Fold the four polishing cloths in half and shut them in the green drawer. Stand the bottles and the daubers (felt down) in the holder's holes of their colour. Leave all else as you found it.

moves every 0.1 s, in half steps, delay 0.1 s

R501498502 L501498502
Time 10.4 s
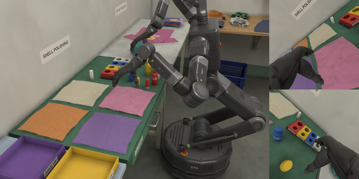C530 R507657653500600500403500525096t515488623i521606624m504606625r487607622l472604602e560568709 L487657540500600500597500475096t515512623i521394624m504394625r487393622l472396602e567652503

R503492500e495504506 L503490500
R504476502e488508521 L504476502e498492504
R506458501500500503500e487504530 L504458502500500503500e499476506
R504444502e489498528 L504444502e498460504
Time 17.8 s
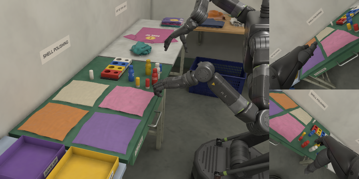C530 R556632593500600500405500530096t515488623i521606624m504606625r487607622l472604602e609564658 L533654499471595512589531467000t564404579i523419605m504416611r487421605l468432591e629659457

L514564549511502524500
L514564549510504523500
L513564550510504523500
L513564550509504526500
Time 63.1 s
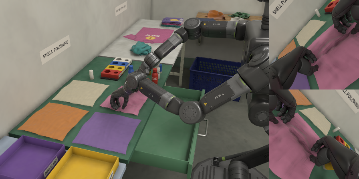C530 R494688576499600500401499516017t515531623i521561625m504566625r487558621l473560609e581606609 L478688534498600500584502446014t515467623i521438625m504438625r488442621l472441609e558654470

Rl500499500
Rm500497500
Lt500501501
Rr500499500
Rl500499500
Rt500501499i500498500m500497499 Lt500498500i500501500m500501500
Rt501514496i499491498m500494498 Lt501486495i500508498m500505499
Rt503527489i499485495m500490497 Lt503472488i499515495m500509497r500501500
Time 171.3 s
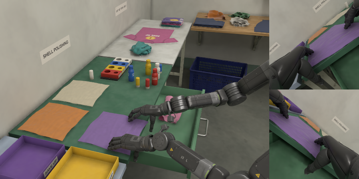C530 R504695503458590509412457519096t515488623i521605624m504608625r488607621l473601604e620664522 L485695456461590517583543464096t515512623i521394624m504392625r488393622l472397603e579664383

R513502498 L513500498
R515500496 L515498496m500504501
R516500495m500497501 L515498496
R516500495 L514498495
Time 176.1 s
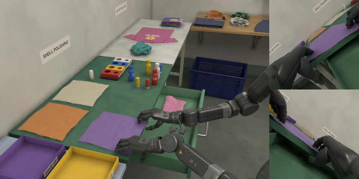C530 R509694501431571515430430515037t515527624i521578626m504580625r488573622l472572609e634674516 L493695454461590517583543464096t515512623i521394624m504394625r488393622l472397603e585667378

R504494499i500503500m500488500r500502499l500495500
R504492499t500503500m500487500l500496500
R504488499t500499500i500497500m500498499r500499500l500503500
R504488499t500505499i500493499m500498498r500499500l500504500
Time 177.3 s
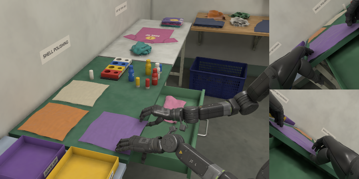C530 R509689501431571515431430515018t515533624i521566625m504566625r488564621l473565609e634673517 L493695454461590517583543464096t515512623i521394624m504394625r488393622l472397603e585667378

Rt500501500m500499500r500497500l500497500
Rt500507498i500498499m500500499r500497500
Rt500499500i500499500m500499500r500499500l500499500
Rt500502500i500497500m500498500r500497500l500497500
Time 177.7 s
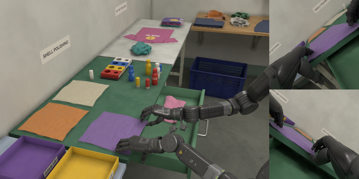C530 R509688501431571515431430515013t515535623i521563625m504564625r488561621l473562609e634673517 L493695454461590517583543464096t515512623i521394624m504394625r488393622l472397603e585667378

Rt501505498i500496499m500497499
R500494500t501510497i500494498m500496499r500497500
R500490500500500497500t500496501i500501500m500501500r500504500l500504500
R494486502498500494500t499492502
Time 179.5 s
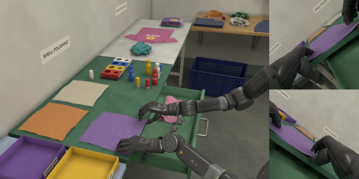C530 R507686501438577513424436516017t515526625i521557626m504559626r487558622l473560609e628670521 L493695454461590517583543464096t515512623i521394624m504395625r488393622l472397603e585667378

Ri500494500m500494500r500495500l500495500
R498502504i500493499m500494500r500495500l500495500 Lm500502501
R497504502i500493498m500494499r500495500l500495500
R495504504m500494500r500495500l500495500
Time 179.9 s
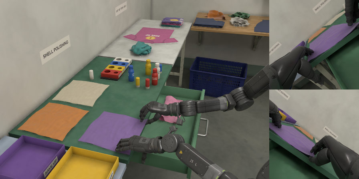C530 R507686501438577514425436516009t515526625i521549625m504551626r487553622l473554609e629670521 L493694454461590518583543464096t515512623i521394624m504395625r488393622l472397603e585667378

Rt500508499i500499500m500499500r500494500l500495500
Rt501513497i500499500m501499499 Lm500502501
Rt501514497i500498499
R494504505t501514497i500497499m500499499 Lm501501501
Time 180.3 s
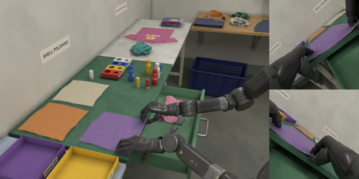C530 R507686501438577514424436516004t515528625i521546624m504549625r487547622l473549609e629670521 L493694454461590518583543464096t515512623i521394624m504395625r488393622l472397603e585667378

hold
Rm500499500
Rt501513497i500499499
Rm500499500
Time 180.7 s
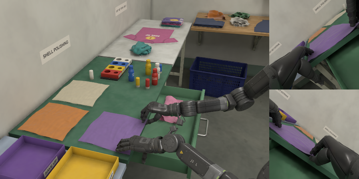C530 R507686501438577514424436516002t515529625i521545624m504548624r487547622l473549609e629670521 L493694453461590517583543464096t515512623i521394624m504394626r488393622l472397603e585667378

Rm500499500 Lm500501500
Lt500498501i500502501m500502500r500502500l500501501
L498498501t500493501i500507501m500507499r500508500l500506503
L500492500t500488501i500511501m500512500r500512500l500509504
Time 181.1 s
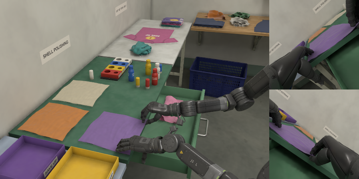C530 R507686501438577513424437516002t515529625i521545623m504547624r487547622l473549609e629670521 L493694454461590518583543464096t515511623i521397625m504395625r488396622l472399604e585667378

R496502505 L503486498498502501500t500486501i500513500m500512500r500511500
R500500507 L508480497i500506500m500511500r500510500l501505503
R506498511 L512478496501500504500i500505500m500505500r500504500l501504502
R510496513 L516474495502500506500t500481498i500495501m500487500r500488500l500492496
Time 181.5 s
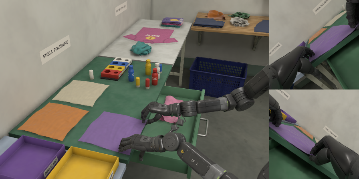C530 R508686501438577513424436516000t516531625i521545623m504547624r487547622l473549609e630670521 L495691453460590517582544463072t515495626i521408625m504409625r488409622l472407608e585667376

R515496516 L522476496503500508500t500477497i500490500m500486501r500484500l500489494
R522494519 L524476499503500508500t500507499i500501500m500505500r500503499l500502501
R523496518t500509498i499497499 L525482504503500508500t500513500i500504500m500511500r500510499l500505502
R523498518t500509498i499496499 L523486508503500508500i500509500m500510499
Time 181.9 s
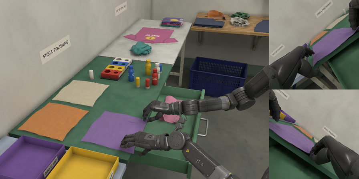C530 R511686505437577514425436516000t515535624i521548624m504547625r487547622l473549609e633671524 L498687453456587519580548464069t515491625i521406626m504407626r488405622l473407608e589669374

R522498519t501510497i499495498m500499499 L522490516503500508500i500503499r500504500l500502501
R520498520t501511497i499493498m500498499 L520494523503500508500i500503500m500502500r500503500
R520498520t501513496i499493497m500497499e517498522 L519498526503500508500t500497500i500499500m500501500
R520498520i499492497e517498522 L519500526503500508500t500501500i500501500m500501500
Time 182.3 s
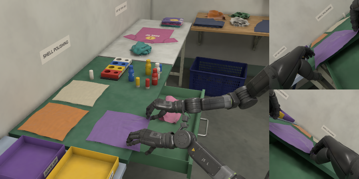C530 R515686508437577514425436516000t515536624i521548625m504547625r487547622l473549609e637671527 L502686456451585521577553465070t515495625i521410626m504410625r488410621l473409609e593672377

R520498520e518498521 L519500526503500508500t500501500
R521498522e520498517 L519498526503500508500
R521498522t501514496m500497499e520498517 L519498526503500508500
R520498520e520498517 L519500526502500506500
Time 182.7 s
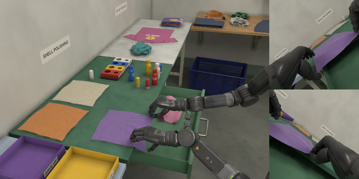C530 R518686513437577514425436516000t515536624i521548625m504547625r487547622l473549609e641670531 L505686461447582523575558467070t515495625i521411625m504410625r488410621l473409608e597674381

R522498519e520498517 L518498527503500508500
R520498520m501496498e520496517 L518498527503500508500e516508518
R519498518e518496517 L518500524502500506500e512506513
R516498515e515498514 L516498521504500505500e506504508
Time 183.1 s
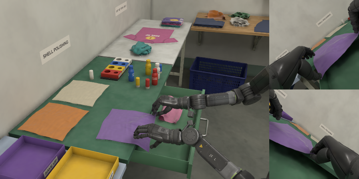C530 R522686516437577514425436516000t515536625i521548625m504547625r487547622l473549609e645670534 L509686467444579524572561468070t515495625i521411625m504410625r488410621l473409608e600676384

R513498510e513498510 L512498516504500505500e504502505
R509498508e509498508 L508498511e499500498
R506498505e505498504 Le496498498
Re503500500
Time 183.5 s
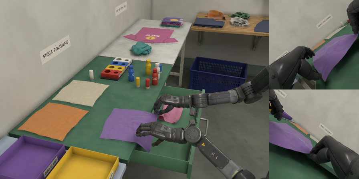C530 R524686518437577514425436516000t515536625i521548625m504547625r487547622l473549609e646670536 L510686469442577525571563469070t515495625i521411625m504410625r488410621l473409608e600676385

L502498499
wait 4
R499498498
hold
hold
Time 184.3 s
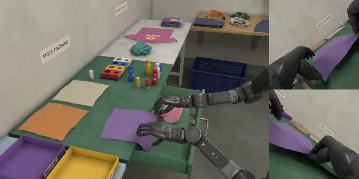C530 R524686518437577514425436516000t515536625i521548625m504547625r487547622l473549609e646670536 L510686469442577525571563469070t515495625i521411625m504410625r488410621l473409608e600676385

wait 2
L508508501502502503500t500505500i500495500m500495500r500495500l499496498
L517518502502504506500t500510500i500490500m500490500r500490500l499492496e517506492
L521524504503504508500e514504489
L515522506502504506500m500495500e507502490
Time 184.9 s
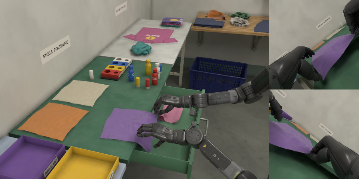C530 R524686518437577514425436516000t515536625i521548625m504547625r487547622l473549609e646670536 L513689470440575527568566468087t515504625i521402625m504402625r488401621l473405607e603677384

L510520507504504505500r500499500e509504498
L506518508504504505500
L502518509504504505500
L499520508502504506500
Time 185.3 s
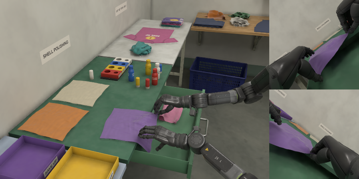C530 R524686518437577514425436516000t515536625i521548625m504547625r487547622l473549609e646670536 L514693472438572531565569468089t515505625i521401625m504401625r488400621l473404607e605678384

L498520507503504508500e511504512
L498520507505504506500e507502510
L493514508502504503500e495498506
L489508508501502502500e486496505
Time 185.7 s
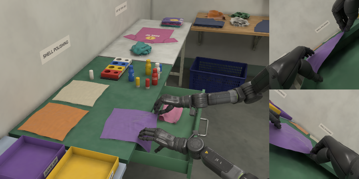C530 R524686518437577514425436516000t515536625i521548625m504547625r487547622l473549609e646670536 L513697474437570534561572467089t515505625i521401625m504401625r488400621l473404607e606678386

L480500510
L474500509
L470498510
L470498510
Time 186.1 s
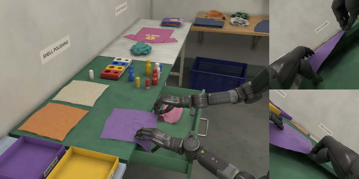C530 R524686518437577514425436516000t515536625i521548625m504547625r487547622l473549609e646670536 L508697476436569534561572467089t515505625i521401625m504401625r488400621l473404607e602677389

L473498510
L476496508
L481494504
L485490504
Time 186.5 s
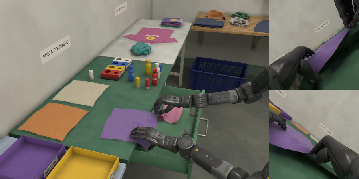C530 R524686518437577514425436516000t515536625i521548625m504547625r487547622l473549609e646670536 L503697477436569534561572467089t515505625i521401625m504401625r488400621l473404607e599676393

hold
hold
L500498500
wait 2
L502496499i500501500r500501500l500499500
L506498495t500495500i500506500m500506500r500507500l500506503
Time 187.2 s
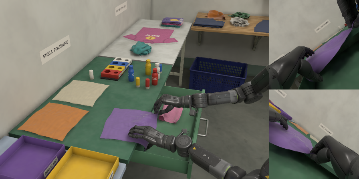C530 R524686518437577514425436516000t515536625i521548625m504547625r487547622l473549609e646670536 L502696478436569534561572467089t515505625i521401625m504401625r488400621l473404607e598675393

L512500493501500502500t500489500i500512500m500512500r500512500l500512503
L517502492t500489500i500512500m500512500r500512500l500509502
L518500494t500490500i500511500m500512500r500512500l500509500
L518502494501502502500t500490500i500512500m500512500r500512500l500510500
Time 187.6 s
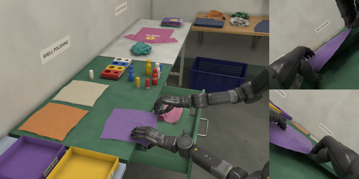C530 R524686518437577514425436516000t515536625i521548625m504547625r487547622l473549609e646670536 L504696477436568534560573468069t515495625i521411625m504411626r488413621l473415609e600676392

L517502492t500490500i500512500m500512500r500512500l500512500
L518502491501500502500t500491499i500507500m500499499r500512500l500505500
L518502491t500491500i500498500r500512500l500505500
L516498491t500490500r500500499
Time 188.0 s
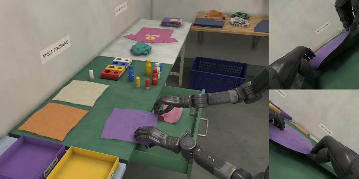C530 R524686518437577514425436516000t515536625i521548625m504547625r487547622l473549609e646670536 L507695476435567535559574468052t515483624i521417626m504416625r487422622l473426609e603677391

L513494490500500500500t501500500i500502500m500504500r500501499l500495500
L511492492t501497499i500507500m500508500r500503499l500494500
L510490493t500496499i500509500m500508500r500501500l500496500
L508488494t500493498i500507499m500506499r500501500
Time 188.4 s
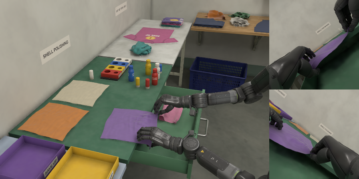C530 R524686518437577514425436516000t515536625i521548625m504547625r487547622l473549609e646670536 L509694475435567535559574468044t516478624i521420626m504419625r487424622l472422609e604678388

L508488494t500492499i500506499m500505500r500501500l500503500
L508486494t500492499i500506499m500505500l500504500
L508486494500498500500t500493499i500505500m500505500r500502500l500504500
L507486492t500494499i500505500m500505500l500504500
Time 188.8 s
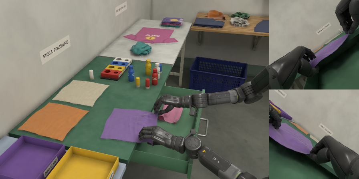C530 R524686518437577514425436516000t515536625i521548625m504547625r487547622l473549609e646670536 L511692474435567535559574468027t516469623i521428625m504425625r487425622l472426609e604678386

L505486494t500495499i500505500m500505500r500502500l500504500e493496488
L504488495t500496499i500504499l500504500
L502490496t499510503i500500501r500505500l500501500
L503494498t499511503i500498501
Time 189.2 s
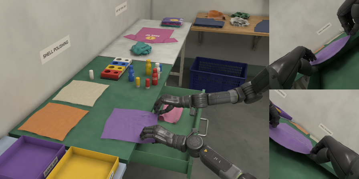C530 R524686518437577514425436516000t515536625i521548625m504547625r487547622l473549609e646670536 L512690473434567535559574469016t516463622i521434624m504431625r487427621l472430609e603677384

L502496499
hold
hold
L502496499t500497500i500502500r500501500l500502500
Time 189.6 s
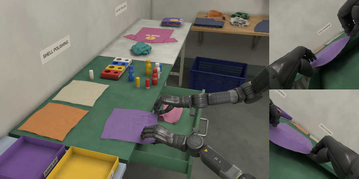C530 R524686518437577514425436516000t515536625i521548625m504547625r487547622l473549609e646670536 L512690473434567535559574469028t515474625i521432625m504431625r487431621l472430609e603677384

L503494498t500494500i500505500m500504501r500505500l500505500
L502494496i500505500l500505500
L502494496t500495500i500505500m500505500r500505500l500506500
Lt500495500i500505500m500506500r500505500l501506500
